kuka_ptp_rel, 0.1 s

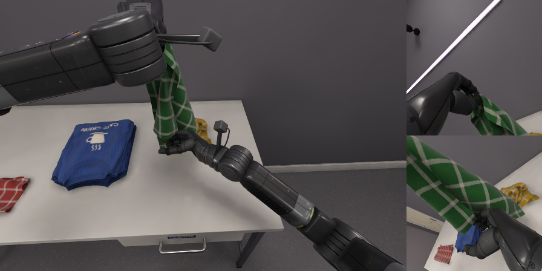R joints 30 21 -47 109 34 -35 99, 460 91 1070, 1 99 -14, 98 -3 -20, 50, tips 15 14 125, 21 79 125, 4 79 126, -13 79 122, -28 82 109. L joints 101 29 -76 118 21 -97 79, 527 73 1347, 74 6 -67, -67 -6 -74, 0, tips 16 -43 122, 21 -56 125, 4 -54 124, -13 -51 121, -28 -54 109. Torso joints 390. Base. Head -3 45. Camera 74 -4 1485, 71 -4 -70, -5 -100 0

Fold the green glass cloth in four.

R: PTP_REL {A1 -0.20, A2 0.88, A3 0.22, A4 0.64, A5 0.56, A6 0.12, A7 -0.09}
R: GRIP(49.8)
